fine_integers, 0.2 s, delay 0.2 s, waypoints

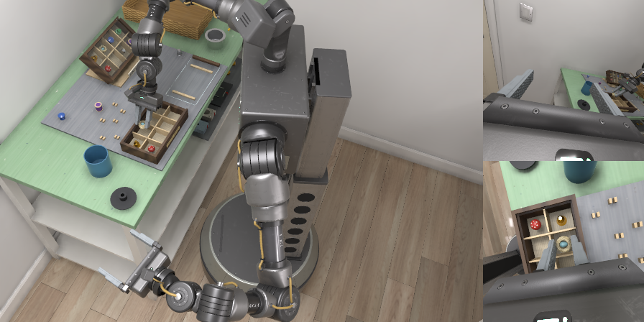R 474 -104 85, 16 42 -90, 93 -36 0, 29. L 419 473 285, 85 -52 -7, -52 -85 7, 110. Base. Camera 145 936 1401, -2 -56 -83, -100 -3 4
47439,-10441,8523,-23355,-15984,-5503,2856,41876,47256,28502,19777,-4800,18073,11000,0,0,0

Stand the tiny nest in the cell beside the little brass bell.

47435,-10428,6937,-23477,-15888,-5500,2473,41967,47149,28490,19777,-4802,18073,11000,1,0,-4
